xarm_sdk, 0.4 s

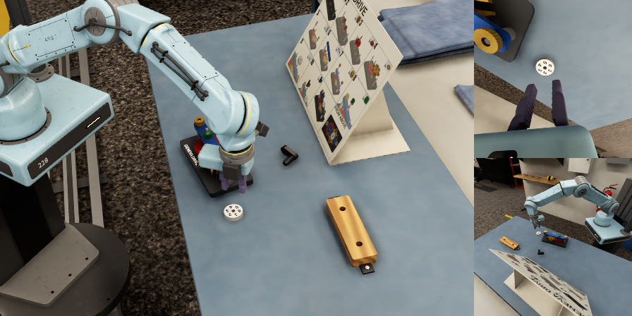R 720 29 85, -2 2 -100, 97 25 -1, 27. Camera 1344 -786 1064, -46 60 -66, 83 56 -7
arm.set_servo_cartesian([720.5, 29.5, 84.7, -179.3, -1.2, 104.4])
arm.set_gripper_position(313)

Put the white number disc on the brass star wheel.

arm.set_servo_cartesian([723.1, 28.6, 47.3, -179.8, -0.3, 105.5])
